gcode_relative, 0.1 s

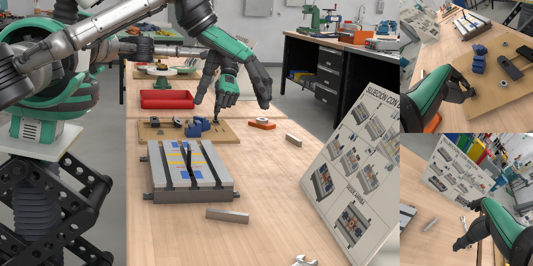R 468 -400 258, 0 1 -100, 100 0 0, 96, tips 15 -12 123, 21 106 124, 4 106 125, -13 107 122, -28 104 102. L 482 403 47, -25 -3 -97, -14 99 1, 0, tips 15 -38 124, 16 -57 125, 6 -44 66, -10 -41 58, -21 -40 53. Base. Camera 403 -1261 437, 1 96 -27, 100 0 4

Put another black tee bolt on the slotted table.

T2 G91 G1 X0.0 Y-2.0 Z14.5
T2 M100 (ring) -0.9 -0.7 -1.4
